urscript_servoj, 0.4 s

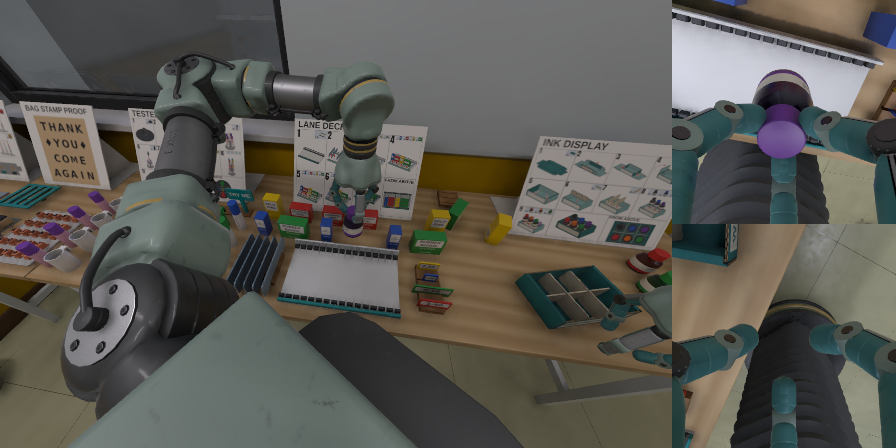R joints 97 49 -95 106 -120 108 -4, 483 -249 990, 0 0 -100, -90 -44 0, 40, tips 0 -28 147, 24 14 146, -24 14 147. L joints 112 55 -100 123 -111 110 16, 401 260 1049, 0 -1 -100, 97 -26 0, 25, tips 0 20 146, 19 -11 146, -18 -10 146. Torso joints 374. Base. Head 39 47. Camera 86 57 1408, 52 43 -74, 64 -77 0
servoj([1.6970, 0.8497, -1.6575, 1.8498, -2.0932, 1.8818, -0.0661]) # right
rq_move(184) # right
set_thumb([0.000, -0.028, 0.147]) # right
set_index([0.024, 0.014, 0.146]) # right
set_middle([-0.024, 0.014, 0.147]) # right
servoj([1.9490, 0.9595, -1.7437, 2.1385, -1.9336, 1.9125, 0.2823]) # left
rq_move(209) # left
set_thumb([0.000, 0.020, 0.146]) # left
set_index([0.019, -0.011, 0.146]) # left
set_middle([-0.018, -0.010, 0.146]) # left
set_torso([0.374])
set_base([0.000, 0.000, 0.0000])
set_head([0.6892, 0.8211])

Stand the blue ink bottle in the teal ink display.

servoj([1.6964, 0.8481, -1.6579, 1.8469, -2.0927, 1.8819, -0.0663]) # right
set_index([0.024, 0.014, 0.147]) # right
servoj([1.9494, 0.9595, -1.7444, 2.1357, -1.9337, 1.9131, 0.2792]) # left
rq_move(235) # left
set_thumb([0.000, 0.006, 0.140]) # left
set_index([0.000, 0.000, 0.136]) # left
set_middle([0.001, 0.000, 0.136]) # left
set_base([0.027, -0.077, 0.0922])
set_head([0.6869, 0.8210])
